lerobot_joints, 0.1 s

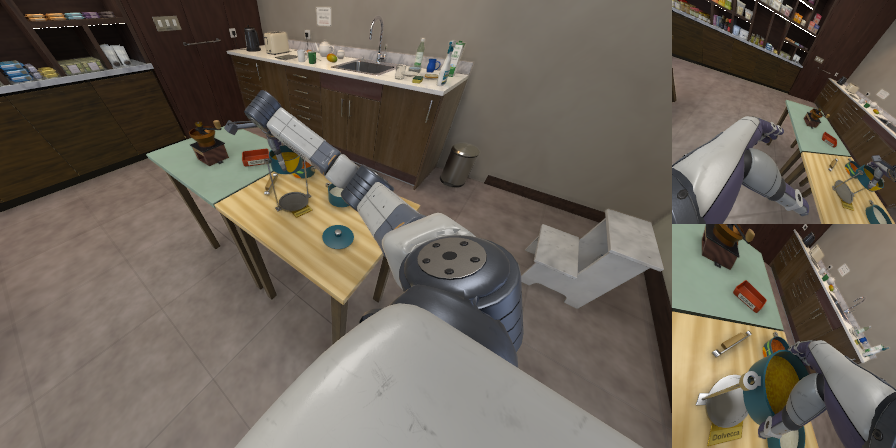R joints 61 42 -32 70 18 -92 39, 677 -503 206, -6 -16 -98, 74 -67 6, 96, tips 16 -12 123, 21 111 121, 4 109 125, -13 106 121, -28 103 103. L joints 59 20 -12 105 56 -88 72, 607 93 426, 10 -86 -50, -99 -14 4, 96, tips 15 12 123, 21 -106 124, 4 -106 125, -13 -107 122, -28 -104 102. Torso joints 680. Base. Head -52 45. Camera 101 -64 594, 44 -55 -71, -78 -62 0
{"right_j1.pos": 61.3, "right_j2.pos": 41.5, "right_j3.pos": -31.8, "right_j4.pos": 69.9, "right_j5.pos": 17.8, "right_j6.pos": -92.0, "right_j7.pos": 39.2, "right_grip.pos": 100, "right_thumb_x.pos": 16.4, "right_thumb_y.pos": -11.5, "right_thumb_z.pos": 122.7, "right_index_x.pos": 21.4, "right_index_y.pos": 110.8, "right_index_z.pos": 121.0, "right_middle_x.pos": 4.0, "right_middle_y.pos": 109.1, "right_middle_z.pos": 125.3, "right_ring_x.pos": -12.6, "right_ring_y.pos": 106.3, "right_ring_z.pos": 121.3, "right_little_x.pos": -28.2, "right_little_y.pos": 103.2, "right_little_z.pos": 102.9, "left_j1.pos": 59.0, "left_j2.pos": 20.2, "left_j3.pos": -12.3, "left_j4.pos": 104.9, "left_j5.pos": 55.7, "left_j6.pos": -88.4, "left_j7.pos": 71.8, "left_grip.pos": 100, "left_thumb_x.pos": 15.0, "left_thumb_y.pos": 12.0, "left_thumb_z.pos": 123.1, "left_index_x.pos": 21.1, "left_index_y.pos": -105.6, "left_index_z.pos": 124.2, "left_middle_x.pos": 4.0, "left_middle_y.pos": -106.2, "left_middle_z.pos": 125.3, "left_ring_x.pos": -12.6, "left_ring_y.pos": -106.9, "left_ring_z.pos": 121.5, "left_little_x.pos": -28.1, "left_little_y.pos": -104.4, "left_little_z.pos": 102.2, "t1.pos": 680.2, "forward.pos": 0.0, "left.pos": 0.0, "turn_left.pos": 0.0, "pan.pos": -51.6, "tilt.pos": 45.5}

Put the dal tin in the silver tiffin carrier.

{"right_j1.pos": 59.8, "right_j2.pos": 41.5, "right_j3.pos": -31.7, "right_j4.pos": 70.0, "right_j5.pos": 17.6, "right_j6.pos": -90.7, "right_j7.pos": 39.8, "right_grip.pos": 95, "right_thumb_x.pos": 12.9, "right_thumb_y.pos": 1.1, "right_thumb_z.pos": 124.5, "right_index_x.pos": 20.6, "right_index_y.pos": 99.1, "right_index_z.pos": 124.6, "right_middle_x.pos": 4.9, "right_middle_y.pos": 93.0, "right_middle_z.pos": 127.2, "right_ring_x.pos": -10.9, "right_ring_y.pos": 97.9, "right_ring_z.pos": 123.1, "right_little_x.pos": -28.1, "right_little_y.pos": 103.3, "right_little_z.pos": 103.2, "left_j1.pos": 59.0, "left_j2.pos": 20.2, "left_j3.pos": -12.3, "left_j4.pos": 105.0, "left_j5.pos": 55.7, "left_j6.pos": -88.4, "left_j7.pos": 71.8, "left_grip.pos": 100, "left_thumb_x.pos": 15.0, "left_thumb_y.pos": 12.0, "left_thumb_z.pos": 123.1, "left_index_x.pos": 21.1, "left_index_y.pos": -105.6, "left_index_z.pos": 124.2, "left_middle_x.pos": 4.0, "left_middle_y.pos": -106.2, "left_middle_z.pos": 125.3, "left_ring_x.pos": -12.6, "left_ring_y.pos": -106.9, "left_ring_z.pos": 121.5, "left_little_x.pos": -28.1, "left_little_y.pos": -104.4, "left_little_z.pos": 102.2, "t1.pos": 680.2, "forward.pos": 0.0, "left.pos": 0.0, "turn_left.pos": 0.0, "pan.pos": -51.6, "tilt.pos": 45.5}
